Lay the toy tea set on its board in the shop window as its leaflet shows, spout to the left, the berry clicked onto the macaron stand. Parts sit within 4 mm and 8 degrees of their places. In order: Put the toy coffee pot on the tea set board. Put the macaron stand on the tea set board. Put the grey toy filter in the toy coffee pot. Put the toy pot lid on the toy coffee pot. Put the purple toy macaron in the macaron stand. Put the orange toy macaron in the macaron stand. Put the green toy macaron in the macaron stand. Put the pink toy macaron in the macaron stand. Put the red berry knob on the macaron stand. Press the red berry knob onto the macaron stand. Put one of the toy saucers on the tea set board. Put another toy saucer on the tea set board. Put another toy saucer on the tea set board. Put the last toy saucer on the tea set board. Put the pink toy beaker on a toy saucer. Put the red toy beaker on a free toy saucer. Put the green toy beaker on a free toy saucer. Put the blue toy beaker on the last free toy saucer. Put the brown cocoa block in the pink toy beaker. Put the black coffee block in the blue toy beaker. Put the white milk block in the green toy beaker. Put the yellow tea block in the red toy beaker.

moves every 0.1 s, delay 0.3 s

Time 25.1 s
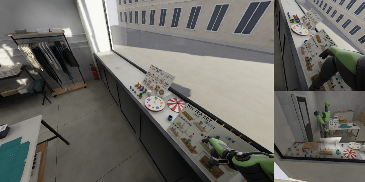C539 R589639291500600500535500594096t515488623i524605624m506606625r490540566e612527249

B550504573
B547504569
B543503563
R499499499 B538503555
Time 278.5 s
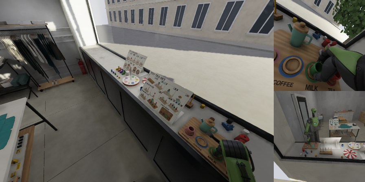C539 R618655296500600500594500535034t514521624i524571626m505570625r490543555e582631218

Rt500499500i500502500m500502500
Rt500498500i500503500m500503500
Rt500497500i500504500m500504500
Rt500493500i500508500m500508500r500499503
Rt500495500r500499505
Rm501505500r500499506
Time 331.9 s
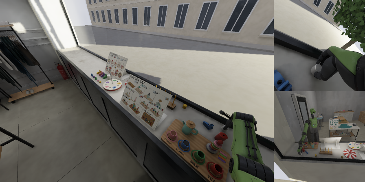C539 R659655335500600500588500547025t515526624i524566625m507566626r490540561e593605264

R459468487t501514497r500501498
R456476485499499501500r500501498
R453485482499497501500i499494498
R451493480499496501500m500492497r500501499
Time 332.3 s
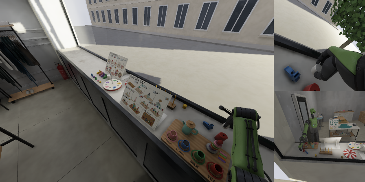C539 R646640331501600500589499545025t515526624i524566625m506566626r490541558e591613257

R450497479500494501500
R450500479500492501500
R449501478499491501500
R451502477499490501500
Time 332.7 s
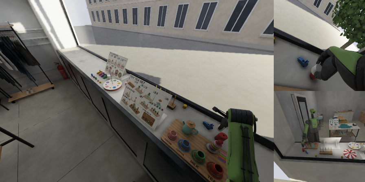C539 R627634323501600500587499548025t515526625i524566625m506566626r490542556e586621250

R453504474499490501500
R457507470499491501500
R462510466500494501500
R469511466500496501500
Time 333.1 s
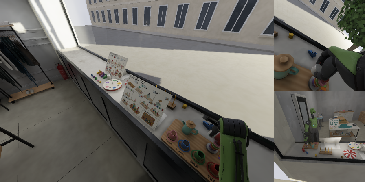C539 R607635313501600500581499559025t515526625i524566625m506566626r490543556e579629241

R475511469500497501500
R481510475t500513496m500493497
R487508483499498500500t499511497i499495499m500494498
R492505490t499509498i499496499m500495498
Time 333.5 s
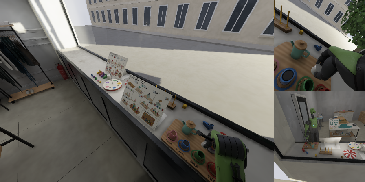C539 R593638299501600501576499565025t515526625i524566625m506566626r490543556e571636227

R496502495
hold
R499500500
hold
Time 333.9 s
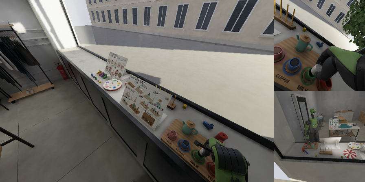C539 R588641293500600500574500567025t514526624i523566625m506566626r490543556e568638218

R499500500500500500500
hold
R500503501
R500508501500499500500
R499512501500498500500
R499513501500498500500
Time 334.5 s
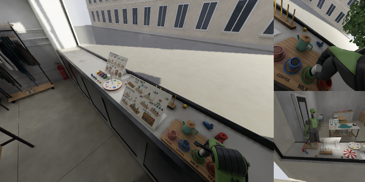C539 R588641292500600500574500567025t514525624i523565625m506566625r490543556e568638217

R500513501500498500500
R500514500500498500500
R500512500
hold
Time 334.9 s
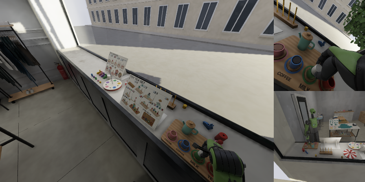C539 R588646293500600500572500569025t514525624i523565625m506566625r490543556e566638215

hold
hold
Rt500505499i500498499m500498499
Rt500501500i500499500m500499500
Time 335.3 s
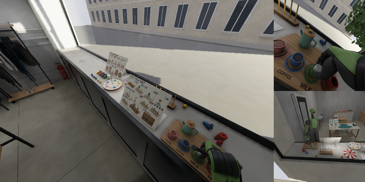C539 R588650293500600500571500570025t514525624i523565625m506566625r490543556e565638212

Rt500498500i500502500m500501500
Rt500497500i500503500m500503500
Rt500496500i500504500m500504500
Rt500493500i500508500m500509500r500499502
Rt501495500m500507500r500499505
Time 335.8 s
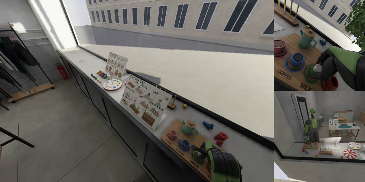C539 R588650293500600500571500570027t514524625i524566625m506567626r490543556e565638212

Ri500505500r500497506
Rr500498506
Rr500499505
hold
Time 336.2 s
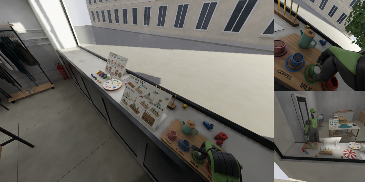C539 R588650293500600500571500570041t514518625i524574625m506575626r490542558e565638212

hold
R501495502r500500501
R502488505500501500500
R507482516t500501500
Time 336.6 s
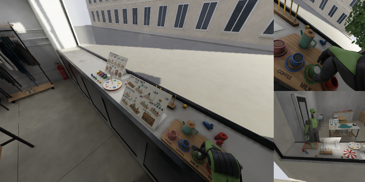C539 R588650293500600500571500570043t515517625i524575625m506576626r490540565e565638212

R513482530500501500500
R519483541500500500500
R522484548500499500500
R523485550500498500500
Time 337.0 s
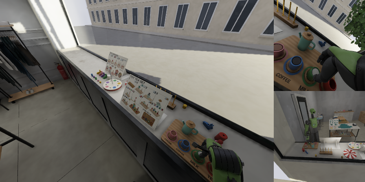C539 R589645296500600500572500569043t515517625i524575625m506576626r490540566e567638217

R523487551500497500500
R524492551500496500500
R524499552501496499500
R524508551501495499500
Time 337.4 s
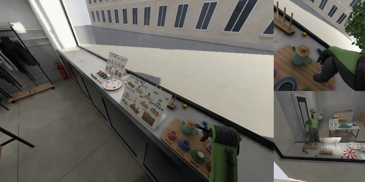C539 R598639314500600500571500570043t515518625i524575625m506576626r490540566e570634239

R523517549501495499500
R523521548501496499500
R522523547501496500500
R521522544501496499500
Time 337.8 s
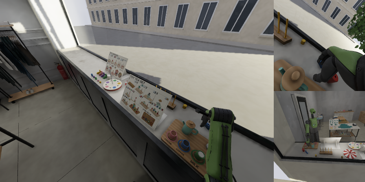C539 R608638336500600499567501574043t515518625i524575625m506576626r490540566e573626257

R518520539501496499500
R515516531501497499500
R511511522501498499500
R507507513
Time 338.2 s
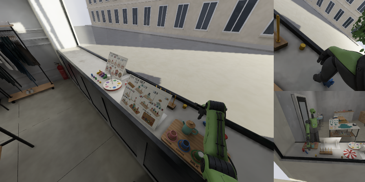C539 R617647355499600499562501578043t515518625i524575625m506576626r490540566e574616270

R503504506501499499500
hold
hold
hold
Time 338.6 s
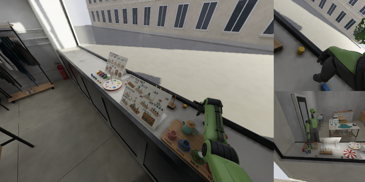C539 R621652365500600499559501581043t515518625i524575625m506576626r490540566e576605279

hold
hold
R500501499
hold
